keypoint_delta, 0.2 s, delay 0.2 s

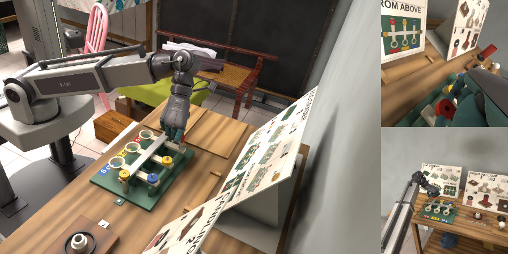R 17 571 666, 1 100 1, -21 1 -98, 7, tips 18 28 105, 18 66 105, 7 33 70, -8 29 64, -17 31 56. Base. Camera 658, 6 61 79, 100 -9 0

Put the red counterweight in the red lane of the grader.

R501519499499501495501501508t500506497i501494497m500500500r500500499l501500501 B500500500
